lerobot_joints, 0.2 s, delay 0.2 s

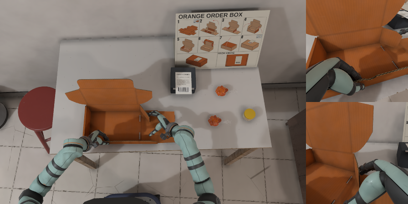R joints 19 31 -9 102 81 -64 46, 504 -156 52, -6 76 -65, 100 6 -2, 81, tips 13 -10 103, 17 91 103, 4 89 105. L joints 28 25 -29 117 64 -98 103, 430 38 54, -22 -60 -77, -93 -10 34, 0, tips 12 -34 104, 17 -42 103, 5 -48 104. Torso joints 227. Base. Camera 150 -192 1326, 34 1 -94, -4 -100 -3
{"right_j1.pos": 19.0, "right_j2.pos": 30.9, "right_j3.pos": -9.2, "right_j4.pos": 101.9, "right_j5.pos": 80.6, "right_j6.pos": -64.3, "right_j7.pos": 46.0, "right_grip.pos": 100, "right_thumb_x.pos": 12.8, "right_thumb_y.pos": -10.2, "right_thumb_z.pos": 103.3, "right_index_x.pos": 17.5, "right_index_y.pos": 91.0, "right_index_z.pos": 103.4, "right_middle_x.pos": 3.7, "right_middle_y.pos": 89.3, "right_middle_z.pos": 105.2, "left_j1.pos": 28.1, "left_j2.pos": 24.9, "left_j3.pos": -29.5, "left_j4.pos": 117.0, "left_j5.pos": 63.9, "left_j6.pos": -98.5, "left_j7.pos": 103.4, "left_grip.pos": 0, "left_thumb_x.pos": 11.5, "left_thumb_y.pos": -34.0, "left_thumb_z.pos": 104.1, "left_index_x.pos": 16.9, "left_index_y.pos": -41.9, "left_index_z.pos": 103.4, "left_middle_x.pos": 5.0, "left_middle_y.pos": -48.3, "left_middle_z.pos": 104.0, "t1.pos": 227.3, "forward.pos": 0.0, "left.pos": 0.0, "turn_left.pos": 0.0}

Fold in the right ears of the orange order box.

{"right_j1.pos": 22.1, "right_j2.pos": 23.4, "right_j3.pos": -18.8, "right_j4.pos": 112.5, "right_j5.pos": 49.0, "right_j6.pos": -77.5, "right_j7.pos": 68.5, "right_grip.pos": 100, "right_thumb_x.pos": 12.8, "right_thumb_y.pos": -10.2, "right_thumb_z.pos": 103.7, "right_index_x.pos": 17.5, "right_index_y.pos": 88.4, "right_index_z.pos": 104.5, "right_middle_x.pos": 3.8, "right_middle_y.pos": 89.1, "right_middle_z.pos": 105.2, "left_j1.pos": 27.8, "left_j2.pos": 24.7, "left_j3.pos": -29.8, "left_j4.pos": 116.2, "left_j5.pos": 63.6, "left_j6.pos": -98.3, "left_j7.pos": 102.9, "left_grip.pos": 0, "left_thumb_x.pos": 17.4, "left_thumb_y.pos": -64.8, "left_thumb_z.pos": 87.0, "left_index_x.pos": 15.7, "left_index_y.pos": -25.7, "left_index_z.pos": 94.0, "left_middle_x.pos": 4.3, "left_middle_y.pos": -38.7, "left_middle_z.pos": 99.8, "t1.pos": 226.4, "forward.pos": 0.0, "left.pos": 0.0, "turn_left.pos": 0.0}
